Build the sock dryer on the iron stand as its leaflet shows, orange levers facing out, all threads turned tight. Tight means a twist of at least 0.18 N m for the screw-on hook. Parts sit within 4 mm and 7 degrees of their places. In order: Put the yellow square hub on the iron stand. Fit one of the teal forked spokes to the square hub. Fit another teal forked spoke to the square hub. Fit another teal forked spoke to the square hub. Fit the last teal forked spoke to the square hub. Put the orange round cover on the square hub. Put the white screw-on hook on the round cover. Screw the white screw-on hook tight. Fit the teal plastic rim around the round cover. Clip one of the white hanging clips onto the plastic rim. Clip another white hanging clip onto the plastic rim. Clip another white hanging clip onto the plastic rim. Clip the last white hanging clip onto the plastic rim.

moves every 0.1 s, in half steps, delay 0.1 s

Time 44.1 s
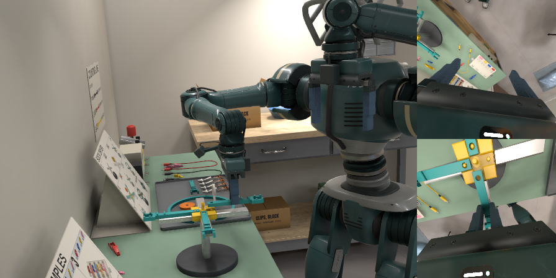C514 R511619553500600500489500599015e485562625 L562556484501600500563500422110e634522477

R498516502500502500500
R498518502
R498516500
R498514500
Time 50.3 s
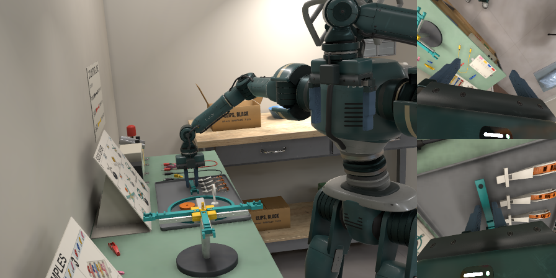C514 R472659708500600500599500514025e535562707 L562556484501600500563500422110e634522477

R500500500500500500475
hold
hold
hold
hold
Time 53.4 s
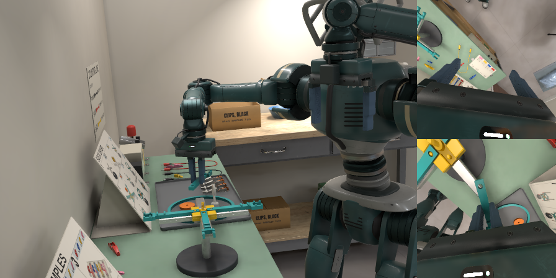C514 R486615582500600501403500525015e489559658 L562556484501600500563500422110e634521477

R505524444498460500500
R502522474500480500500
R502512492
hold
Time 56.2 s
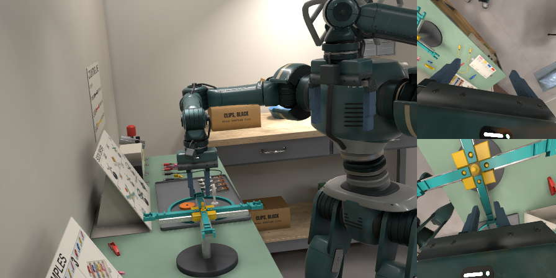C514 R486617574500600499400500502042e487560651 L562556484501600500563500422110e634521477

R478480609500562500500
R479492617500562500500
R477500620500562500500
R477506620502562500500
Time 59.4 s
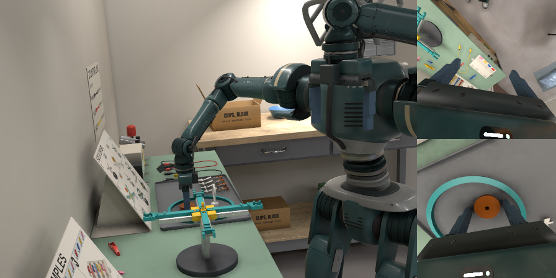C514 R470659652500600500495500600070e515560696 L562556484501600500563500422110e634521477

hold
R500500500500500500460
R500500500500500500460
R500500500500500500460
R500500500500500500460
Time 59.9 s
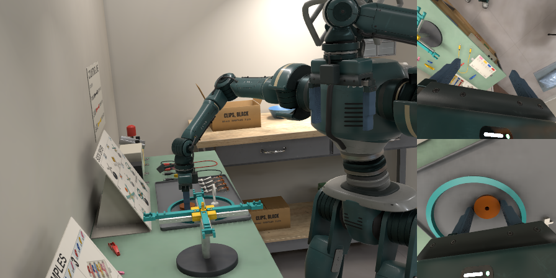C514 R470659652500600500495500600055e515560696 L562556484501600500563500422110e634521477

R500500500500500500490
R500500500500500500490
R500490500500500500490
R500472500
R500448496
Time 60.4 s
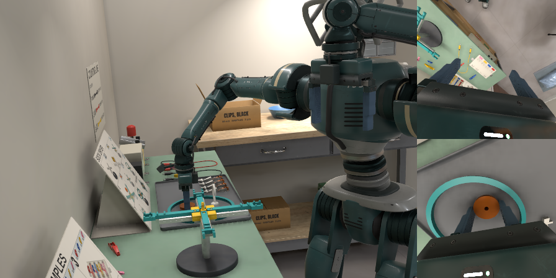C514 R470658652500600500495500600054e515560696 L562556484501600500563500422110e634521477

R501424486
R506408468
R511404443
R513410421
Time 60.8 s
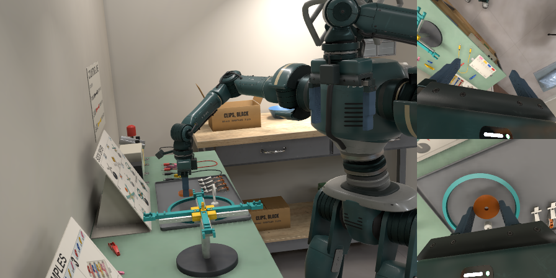C514 R471643649499600500495500600054e520557699 L562555484501600500563500422110e634521477

R517422405500500498500
R518434395
R520444389
R519452385
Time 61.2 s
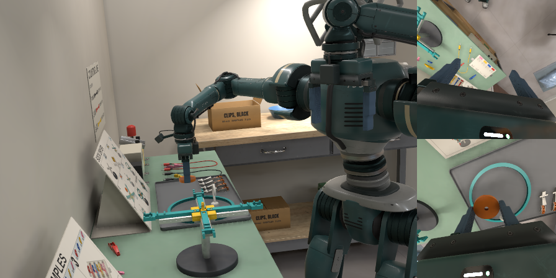C514 R474626630500600500495500600054e513559694 L562555484501600500563500422110e634521477

R519458383e431498424 Le502500500
R519464381
R519466381
R521474379498500500500
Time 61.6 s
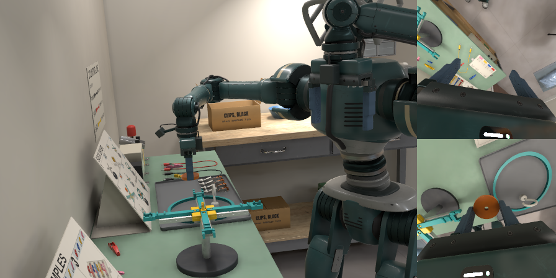C514 R480615601500600501495499600054e495559673 L562555484501600500563500422110e634521477

R521478379
R521482377
R521486377e469490382
R521492379498500498500e481488383 Le500502498
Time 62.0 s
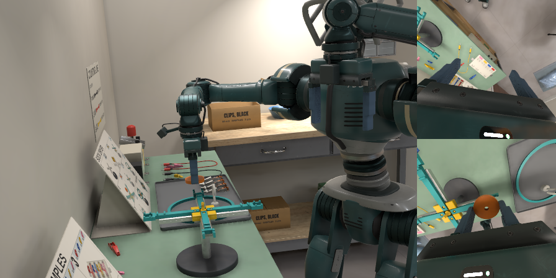C514 R484611578500600501495499600054e488558655 L562555484501600500563500422110e634521477

R519500385
R515510407
R509520443
R505524476
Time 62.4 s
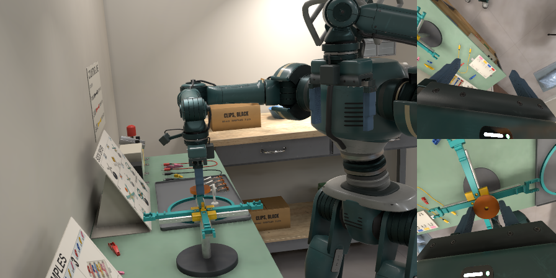C514 R489611554501600500495500600054e485557631 L562556484501600500563500422110e634522477

hold
hold
R500500500
hold
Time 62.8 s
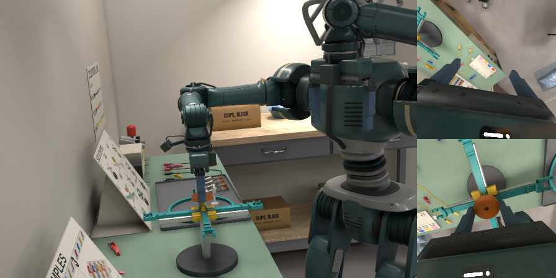C514 R489614551501600500495500600054e485558628 L562556484501600500563500422110e634522477

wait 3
R500512500
R502522500502500502500
R502528500
R500526500
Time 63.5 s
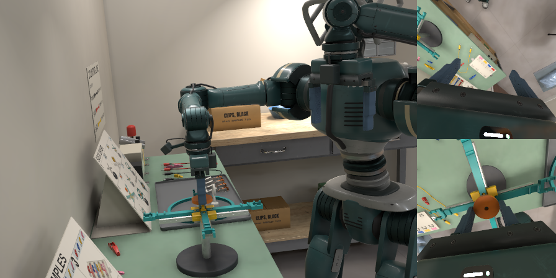C514 R489616551501600500495500600054e485559627 L562556484501600500563500422110e634522477

R500524500
R500520500
hold
R500502500
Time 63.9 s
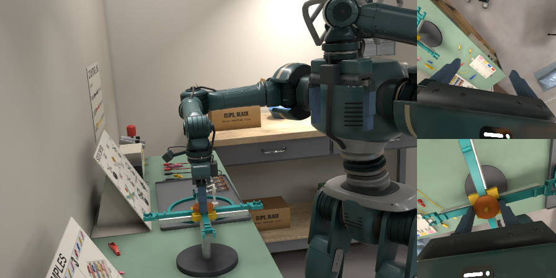C514 R490621551500600501495499600054e485562627 L562556484501600500563500422110e634522477

R500502500
hold
R500502500500500500514
hold
hold
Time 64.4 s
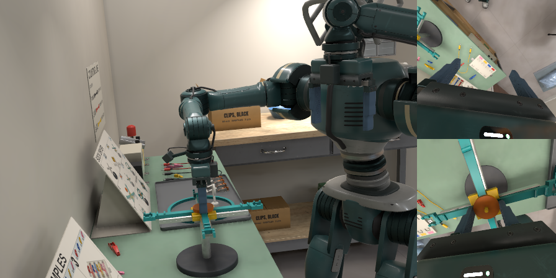C514 R490621551500600501495499600056e485562627 L562556484501600500563500422110e634522477

hold
R500496500
R500480500
R500460504500498500460
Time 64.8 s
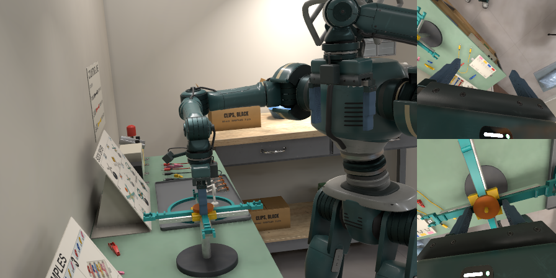C514 R490621551500600501495499600068e485562627 L562556484501600500563500422110e634522477

R501444522500488500500
R503440546500474500500
R505458582500456500500
R508484612500442498500
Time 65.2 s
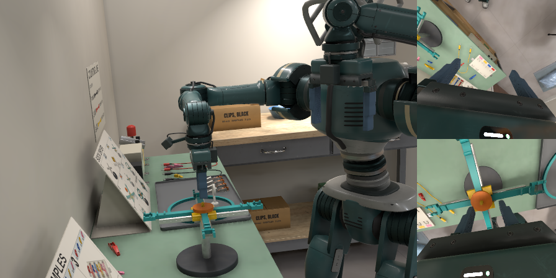C514 R490611556500600501486499599050e485557632 L562556484501600500563500422110e634522477

R509504624500440498500
R509514626502440500500
R509518624502442500500
R509522624502444498500
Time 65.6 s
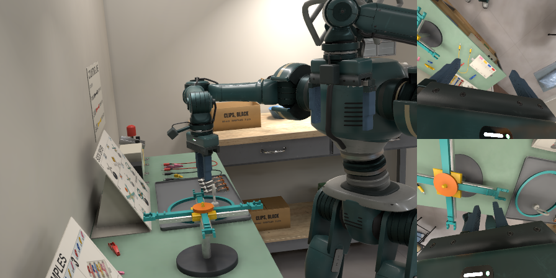C514 R491610584500600500441500581028e491558664 L562556484501600500563500422110e634522477

R509528624502444498500
R511532622502444500500
R511534620502444500500
R509536620502444498500
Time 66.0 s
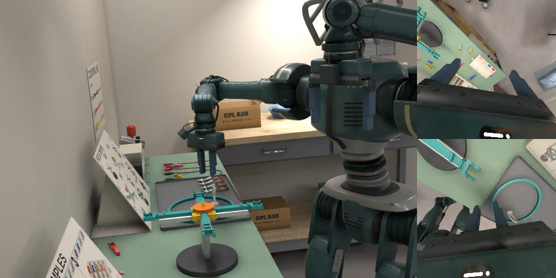C514 R493615608500600500416500554028e502559683 L562556484501600500563500422110e634522477

R509540618502444498500e603494586
R509542616500442500500e608494572
R508546606500444500500e599490554
R507548592502448500500e578486536
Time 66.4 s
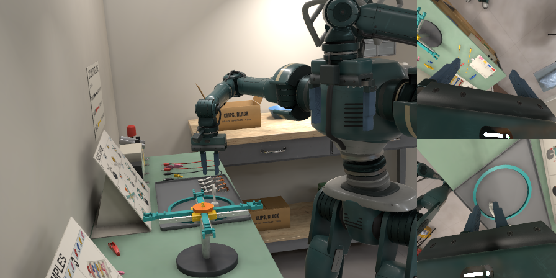C514 R494625636500600499400500510028e530557705 L562555484501600500563500422110e634522477

R505548560502464498500e543488520
R502540530500482498500e514494505
R499524510
hold
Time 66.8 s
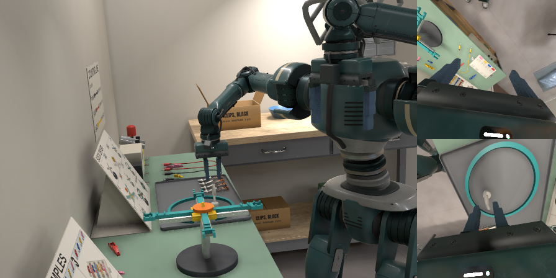C514 R495634647501600499401501488028e536555707 L562555484500600500563500422110e634521477

hold
hold
R500500500
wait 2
R500518500
R500536500502498502500
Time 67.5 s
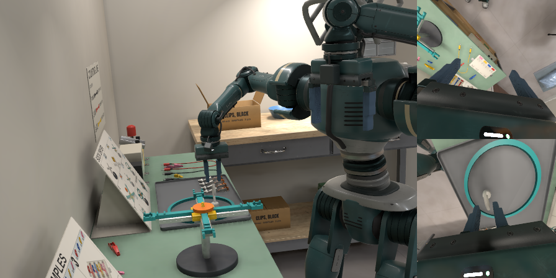C514 R495635647500600499401500488028e536555707 L562555484501600500563500422110e634521477

R500544500
R498544500
R500538502
R500530502
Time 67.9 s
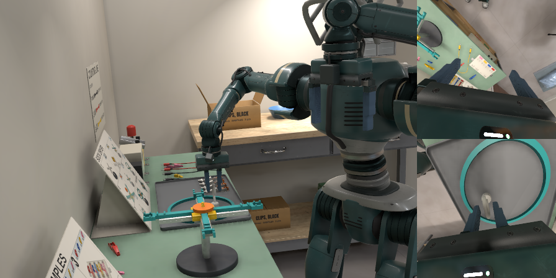C514 R495646647500600501401500487028e531556705 L562556484501600500563500422110e634521477

R500526500
R500522498
R500520500
R500518500
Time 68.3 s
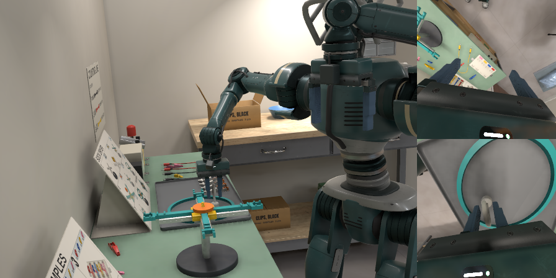C514 R495650647500600501401500487028e528556704 L562556484501600500563500422110e634521477

R500516500500498500500
R500512500
R498508500
hold
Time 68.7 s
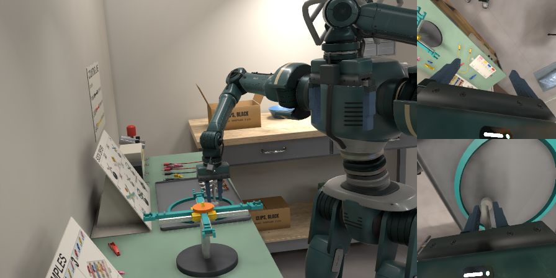C514 R495653647500600501401500486028e526556703 L562556484501600500563500422110e634521477

R500500500
hold
R500500500500500500472
R500500500
hold
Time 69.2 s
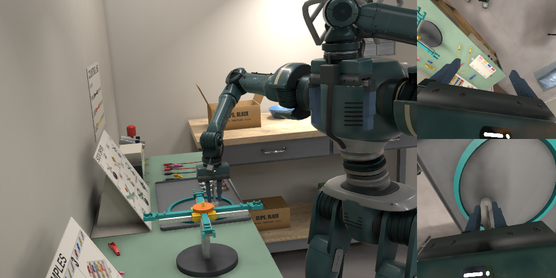C514 R495654647500600501401500486020e526556703 L562556484501600500563500422110e634521477

hold
hold
hold
R500496500
R500482500e517500511
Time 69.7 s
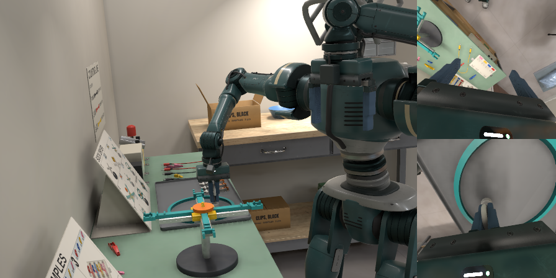C514 R495654648500600501401500486007e526556703 L562556484501600500563500422110e634521477

R500462498e527504514
R500438494500496500500e531498514
R499418484500486500500e525496509
R500408460500464500500e504500502
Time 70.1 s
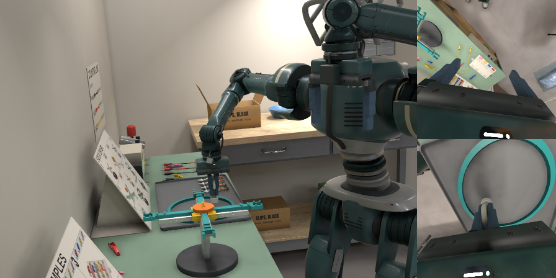C514 R495646647500600500401500485007e531556705 L562555484501600500563500422110e634522477

R498406438500444500500e475508485
R493414418502432500500e440512471
R492426404502424500500
R492436394500420498500
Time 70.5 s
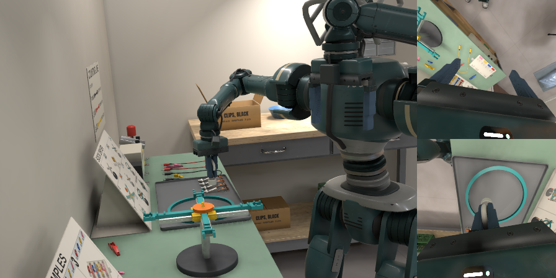C514 R494624632499600500417499445007e521558700 L562555484501600500563500422110e634521477

R492446388500418498500
R489454386500418500500
R491458384500418500500
R491464382500418500500
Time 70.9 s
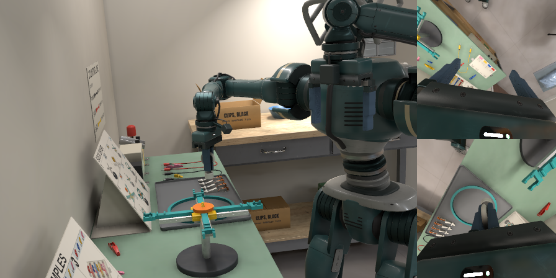C514 R493613611499600500457499410007e505558687 L562556484501600500563500422110e634521477

R491470380500416500500
R491474380500414500500e445488383
R491478378500412500500e455488382
R489484378500412500500e469490380
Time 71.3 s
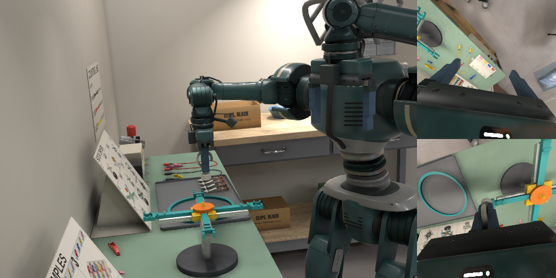C514 R491606582500600500527500404007e488556655 L562556484501600500563500422110e634521477

R491490380500410500500e479494383
R492496392500412500500e490496394
R493504406500420500500
R494518438498446500500
